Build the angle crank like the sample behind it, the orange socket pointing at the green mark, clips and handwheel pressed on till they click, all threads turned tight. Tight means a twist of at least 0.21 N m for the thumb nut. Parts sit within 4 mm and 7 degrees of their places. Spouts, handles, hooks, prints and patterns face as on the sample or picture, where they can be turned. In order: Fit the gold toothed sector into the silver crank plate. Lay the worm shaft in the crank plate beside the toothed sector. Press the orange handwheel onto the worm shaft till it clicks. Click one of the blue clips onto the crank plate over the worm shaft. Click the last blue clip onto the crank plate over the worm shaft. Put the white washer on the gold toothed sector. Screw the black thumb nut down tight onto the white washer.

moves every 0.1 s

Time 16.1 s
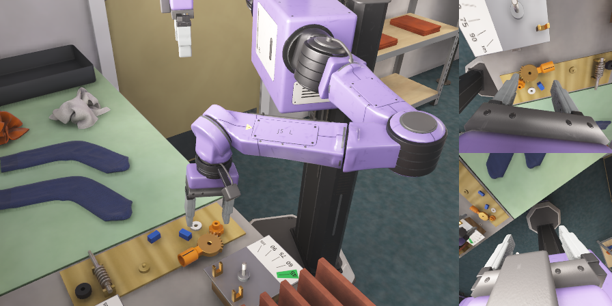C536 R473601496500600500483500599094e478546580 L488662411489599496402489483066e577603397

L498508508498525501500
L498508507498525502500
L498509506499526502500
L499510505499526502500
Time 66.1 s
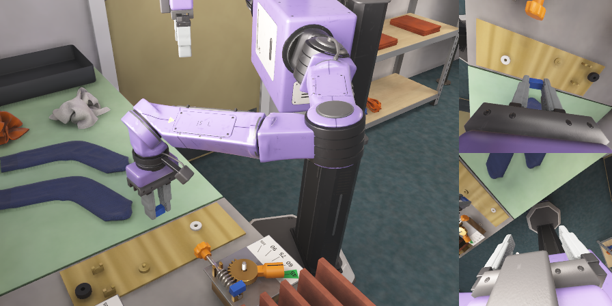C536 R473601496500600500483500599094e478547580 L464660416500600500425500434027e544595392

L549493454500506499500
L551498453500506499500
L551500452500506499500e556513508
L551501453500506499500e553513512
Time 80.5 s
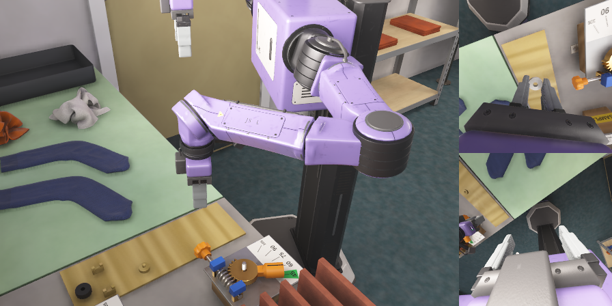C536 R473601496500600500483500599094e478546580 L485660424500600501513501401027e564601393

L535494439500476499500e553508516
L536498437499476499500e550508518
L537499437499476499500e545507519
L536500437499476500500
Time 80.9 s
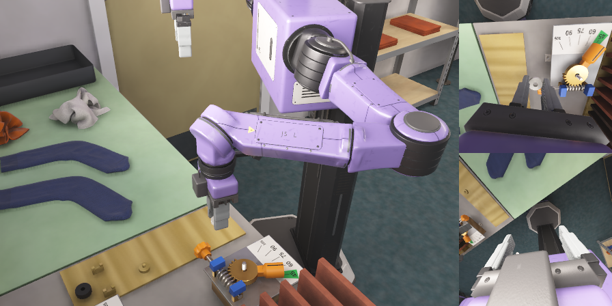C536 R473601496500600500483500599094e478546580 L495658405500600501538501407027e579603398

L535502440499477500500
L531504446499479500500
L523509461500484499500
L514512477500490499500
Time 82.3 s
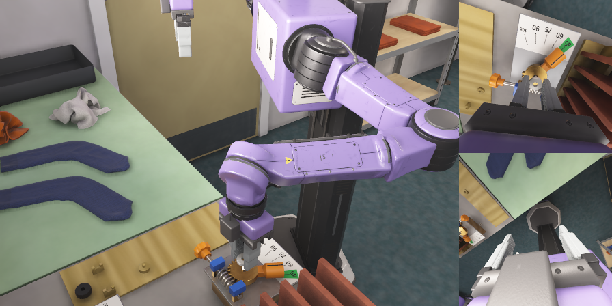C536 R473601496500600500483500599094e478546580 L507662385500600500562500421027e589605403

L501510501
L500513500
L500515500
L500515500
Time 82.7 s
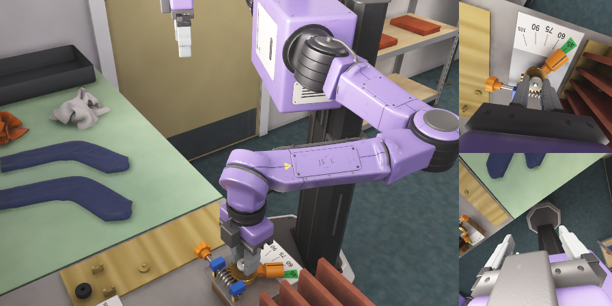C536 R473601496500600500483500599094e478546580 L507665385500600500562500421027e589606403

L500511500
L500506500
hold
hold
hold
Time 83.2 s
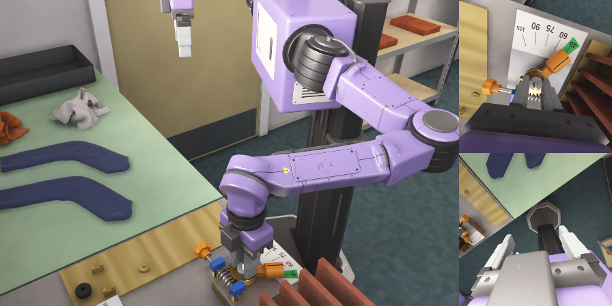C536 R473601496500600500483500599094e478546580 L507668385500600500562500421027e589606403

L500500500500500500510
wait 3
L500500501
hold
hold
L500494500
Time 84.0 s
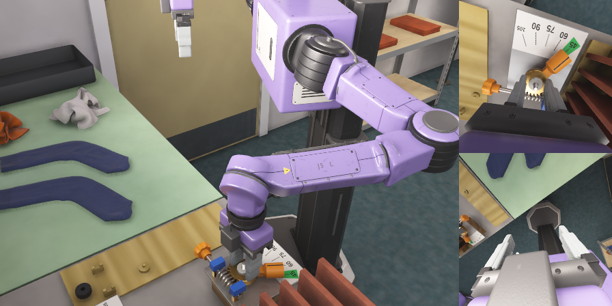C536 R473601496500600500483500599094e478546580 L507668385500600500562500421037e589606403

L498487500500499500500
L491477500500497500500
L480472500500494500509
L463477500500489500500
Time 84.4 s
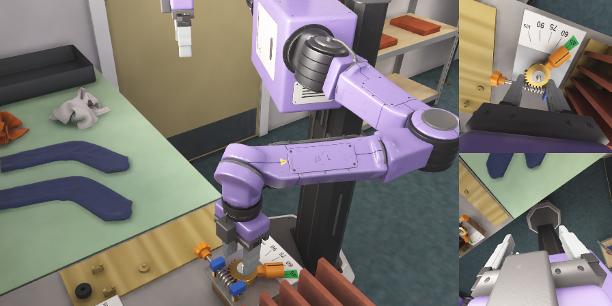C536 R473601496500600500483500599094e478546580 L504661385500600500565500424046e587605402

L447486500500484500500
L435495500500480500500
L430499500500479500500
L429500500500478500500
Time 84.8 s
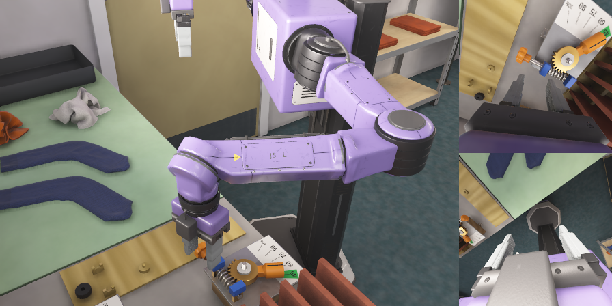C536 R473601496500600500483500599094e478546580 L484659385501600500579500438046e570601395

L429500501500478500500
L429500501500478501500
L429501500500478501500
L428501500499478501500
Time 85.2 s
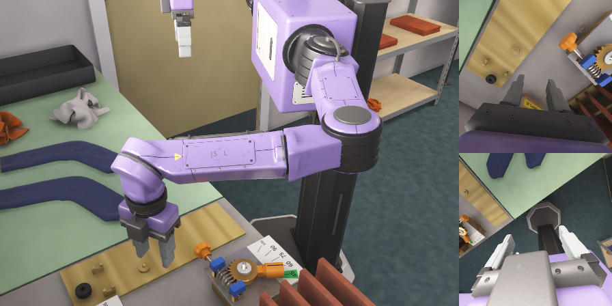C536 R473601496500600500483500599094e478546580 L462660385501600501591500459046e548597392

L428501500499478501500
L428501500499478501500
L430503500499478501500
L434509499499477501500
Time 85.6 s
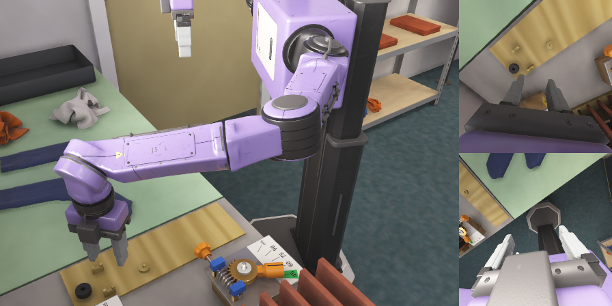C536 R473601496500600500483500599094e478546580 L440660385501600501598499481046e525594396

L441518499499477501500e437509532
L458531499499478501500e450516528
L474541499499480501500e468522521
L488539499499484501500e482518513
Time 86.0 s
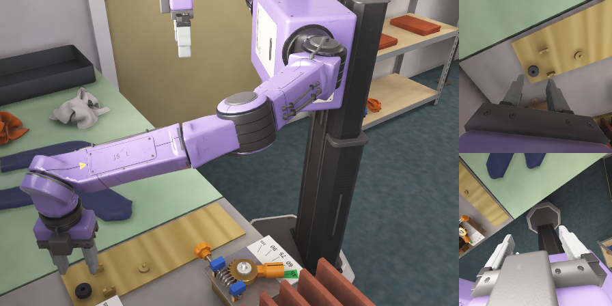C536 R472601496500600500483500599094e478547580 L427670385501600500600499505046e507598405

L496531499499489501500
L499518499
hold
hold
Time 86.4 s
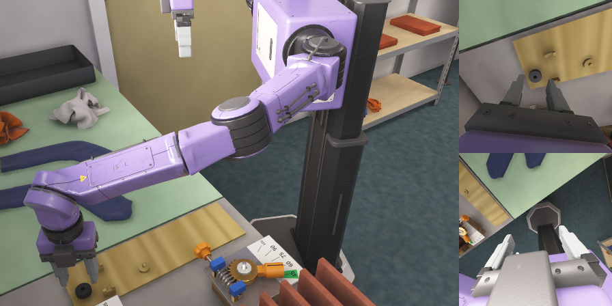C536 R473601496500600500483500599094e478546580 L426676385500600500599500512046e505601407

hold
hold
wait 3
L500506500
L500513500
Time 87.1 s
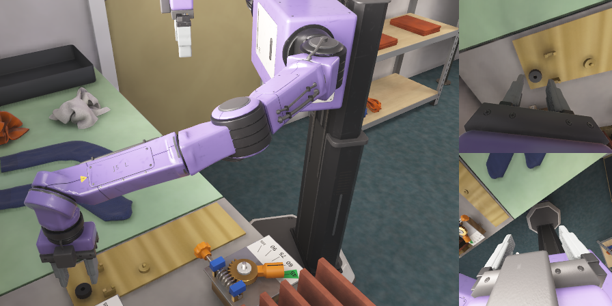C536 R473601496500600500483500599094e478546580 L426676385500600500599500512046e505601407

L500520500
L500523500
L500522500
L500519500
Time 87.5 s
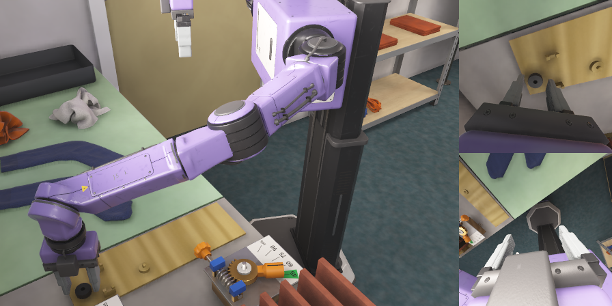C536 R473601496500600500483500599094e478546580 L426683385500600500599500512046e503604409

L500513500
L500507500
hold
L500500500500499500460
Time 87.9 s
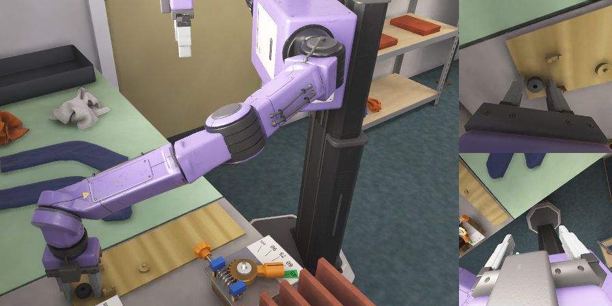C536 R473601496500600500483500599094e478546580 L426686385500600500599500512046e503606410

L500500500500499500460
L500500500500500500466
hold
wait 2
L500493500500498500500
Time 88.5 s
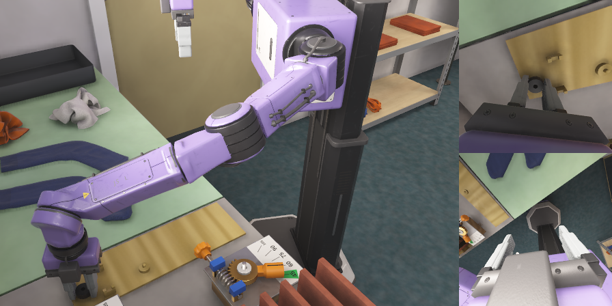C536 R473601496500600500483500599094e478546580 L426686385500600500599500512030e503606410

L500484500500496500500
L500468500500492500500
L501454501500488500500e512479490
L506442500500484500500e519475485
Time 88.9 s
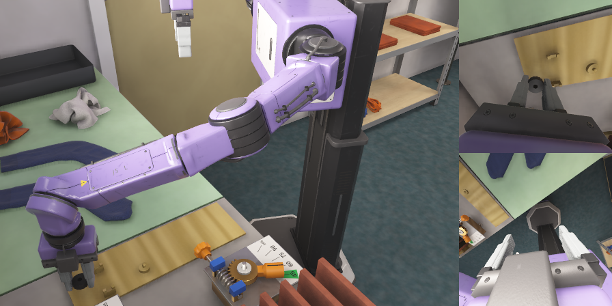C536 R473601496500600500483500599094e478546580 L426676385500600500598500521030e504602408

L513439500501480500500
L525447500501477500500
L536459500501476500500
L548475501500475500500
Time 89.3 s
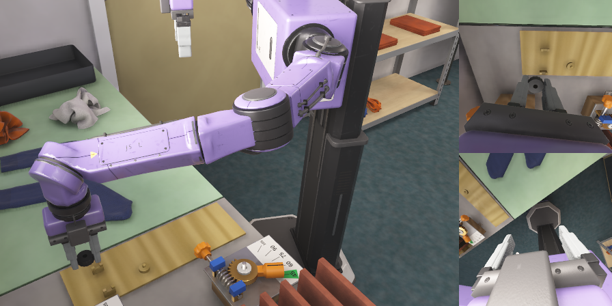C536 R473601496500600500483500599094e477546580 L434660385499600500590501543030e514594401

L556487501500474499500
L562495501501474499500
L561499501501475499500
L549500501501480499500
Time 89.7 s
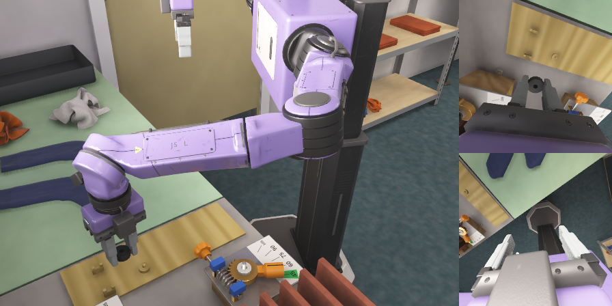C536 R473601496500600500483500599094e477546580 L452658384499600500575501566030e533592394

L533501502501486499500
L521501501500492499500
L514501501500494500500
L512501501500495500500
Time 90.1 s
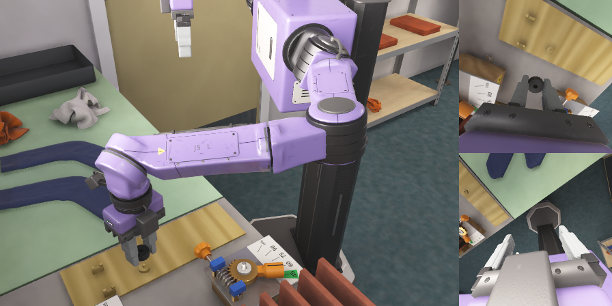C536 R473601496500600500483500599094e477546580 L459658385499600500568501574030e542593392

L512500500500495500500
L512500500500496499500
L512500500500496499500
Re500501500 L510500502500496500500e510498500
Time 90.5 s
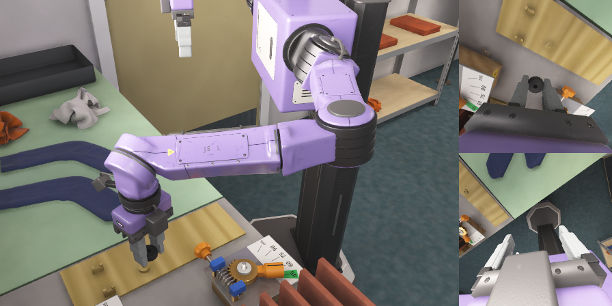C536 R473601496500600500483500599094e477546580 L463658385500600500564500577030e546594392

Re500502500 L510500502500496500500e509491500
Re500502500 L511499501500495500500e509485501
L512499501500495500500e508479502
L514500500501494500500e509475503
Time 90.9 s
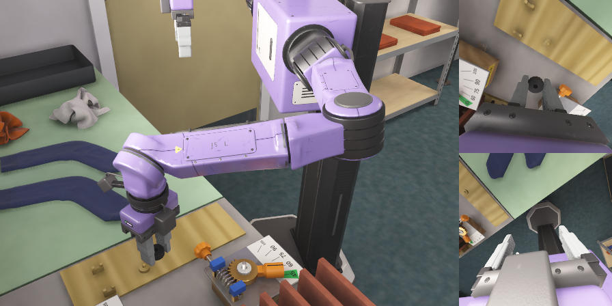C536 R473601496500600500483500599094e477547580 L466658385500600500560501580030e548591392

L515500499501494500500e508476503
L516500498500493499500e509475504
L516502504502495498500e498452511
L517501504501495499500e481418527
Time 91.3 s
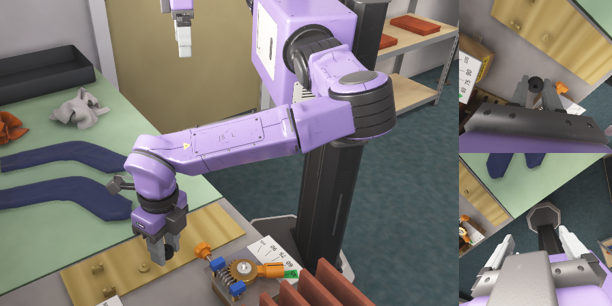C536 R473601496500600500483500599094e477547580 L471659386501600501556499583030e551582393

L517499499500493500500e474412536
L517497495498492501500e481432533
L524497495498489501500e491451529
L538498497499484501500e494451534
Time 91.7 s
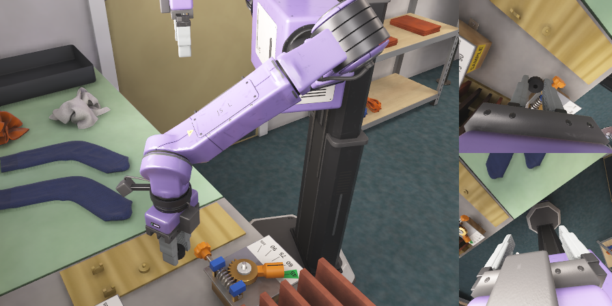C536 R472601496500600500483500599094e477547580 L475658385500600500549500587030e545559403

L552500498500479500500e491447543
L560499498500476500500e489449548
L562498499500475500500e488458546
L561499499499475500500e490468540
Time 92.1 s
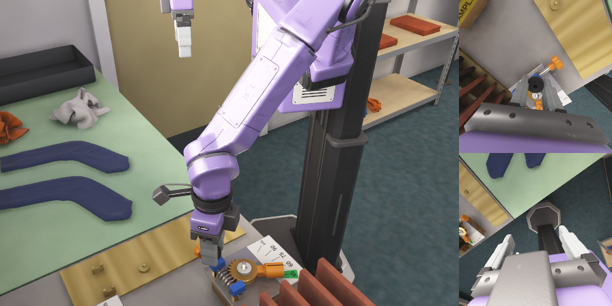C536 R473601496500600500483500599094e477547580 L495658385499600500525500597030e542544416

L552502499500477500500e491478529
L538507499500483499500e491489517
L522508500500489499500e492496507
L510507500e494500502
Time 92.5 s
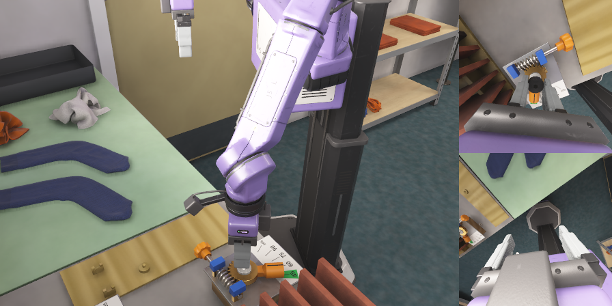C536 R473601496500600500483500599094e477547580 L506660385500600500507500600030e540538423

hold
hold
hold
hold
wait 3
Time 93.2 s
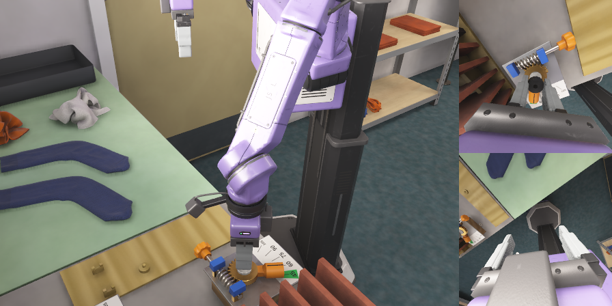C536 R473601496500600500483500599094e477547580 L507661385500600500505500600030e539539424

L501502501
L501504501e495501500
L501507500e492502499
L501508500e489503499
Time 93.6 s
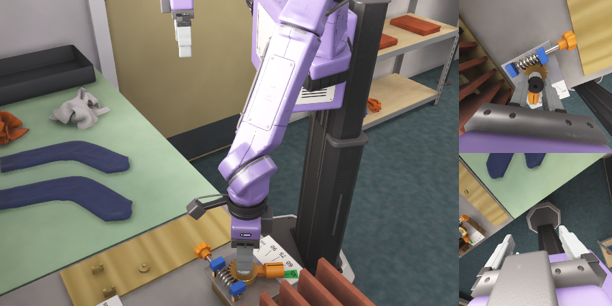C536 R473601496500600500483500599094e477547580 L507662385500600500505500600030e538539423

L500509500e489503498
L500509500e490504498
L500507500e493503498
Le496502499
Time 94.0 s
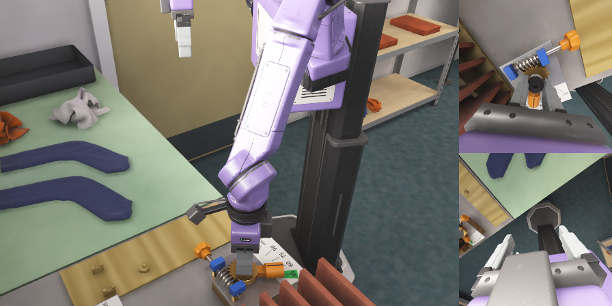C536 R473601496500600500483500599094e477547580 L507665385500600500505500600030e535540423

hold
hold
hold
L500501500500522500500e498500501
L500501500500545500500e496500502
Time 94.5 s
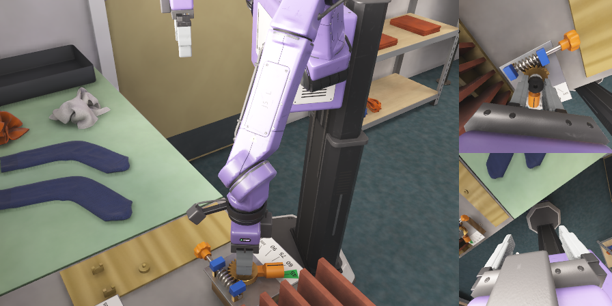C536 R473601496500600500483500599094e477547580 L507665385500600500509500600030e534540423

L500501500500564500500e497500501
L500501500500572500500e497500501
L500501500500575500500e500500499
L500501500500576500500e500500499
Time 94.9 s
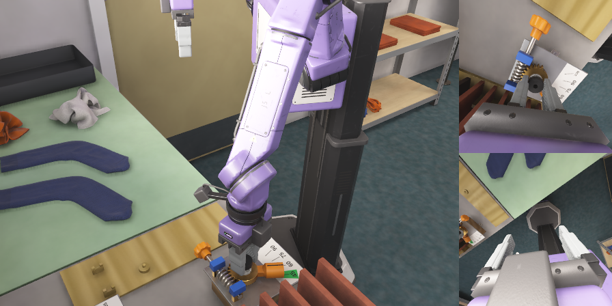C536 R473601496500600500483500599094e477547580 L507665385500600500572500570030e533540423

L500501500500576500500e501500499
L500501501500576500500e501501499
L500501501500576500500e500501500
L500501501500576500500e501501499
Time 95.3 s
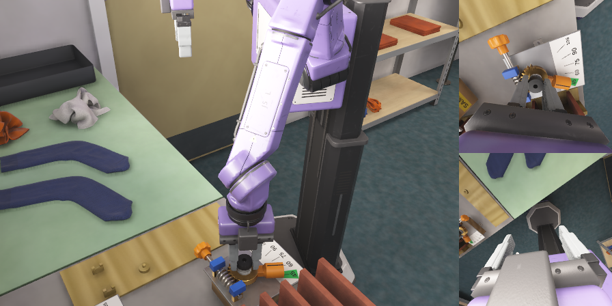C536 R473601496500600500483500599094e477547580 L507665385500600500600500496030e533540423

L500501501500577500500e500501499
L500501501500577500500e500501499
L500501500500576500500e500501499
L500501500500576500500e502501498
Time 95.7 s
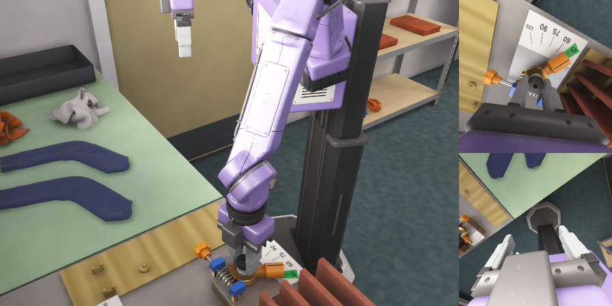C536 R473601496500600500483500599094e477547580 L507665385500600500566500424030e534540423

L500501500500576500500e501501499
L500501500500576500500e501500499
L500501500500576500500e500500499
L500501500500576500500e500500499
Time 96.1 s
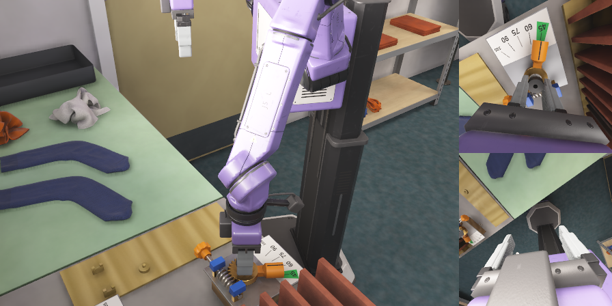C536 R473601496500600500483500599094e477547580 L507665385500600500500500400030e534540423

L500501500500576500500e501500499
L500501500500576500500e500500500
L500501500500576500500e501500499
L500501500499576500500e501500499
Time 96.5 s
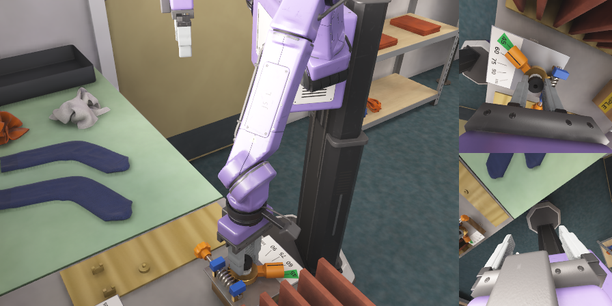C536 R473601496500600500483500599094e477547580 L507665385500600500421500439030e534540423

L500501500499576500500e503500498
L500501500500572500500e509502495
L500501500500553500500
L500501500500531500500
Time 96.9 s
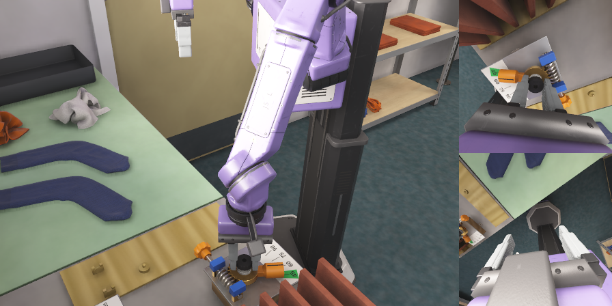C536 R473601496500600500483500599094e477547580 L507665385500600500401500511030e536540422

hold
hold
hold
hold
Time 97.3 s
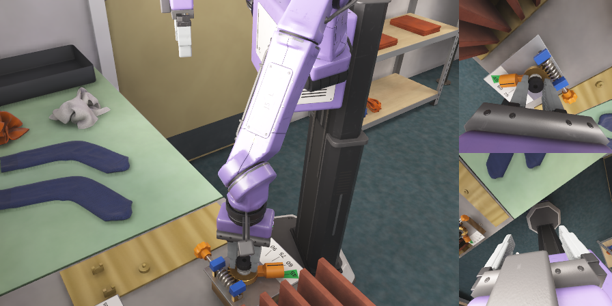C536 R473601496500600500483500599094e477547580 L507665385500600500403500522030e537541421

L500501500500500500510
L500501500500500500508
hold
hold
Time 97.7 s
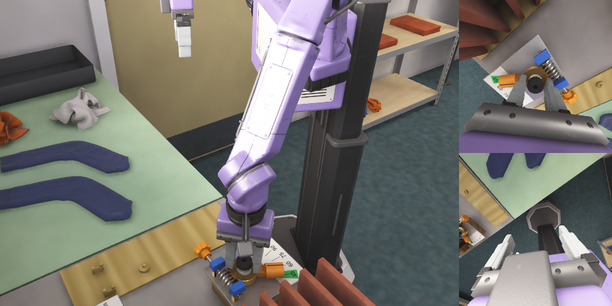C536 R473601496500600500483500599094e477547580 L507665385500600500403500523038e537541421

L500500500500496500500
L500499501500478500500
L500499500500457500500
L500499500500440500500
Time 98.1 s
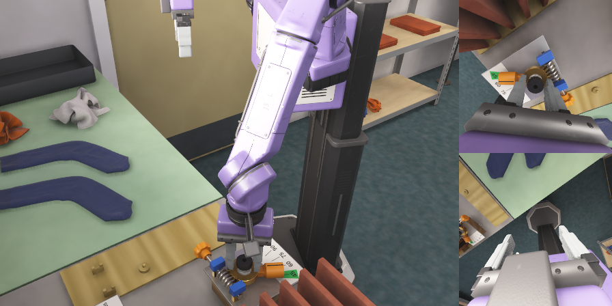C536 R473601496500600500483500599094e477547580 L507665385500600500400500505038e535540422

L500500500500432500500
L500500500500430500500e469499516
L500500500500429500500
L500500500500429500500
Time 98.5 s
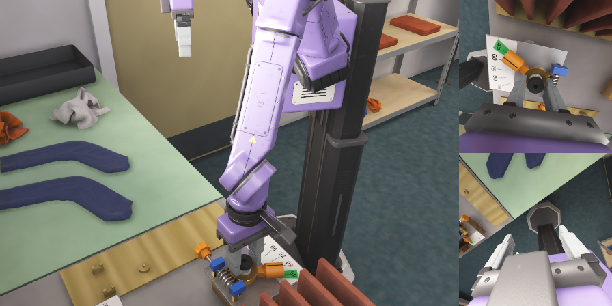C536 R473601496500600500483500599094e477547580 L507665385500600500423500436038e526540427

L500500500500429500500
L500500500500429500500
L500500500500429500500
L500500500500429500500e472508517
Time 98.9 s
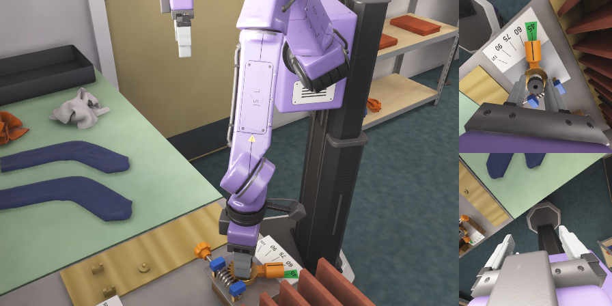C536 R473601496500600500483500599094e477547580 L507665385500600500489500401038e518541431

L500499500500429500500
L500500501500429500500
L500500501500429500500
L500500500500428500500
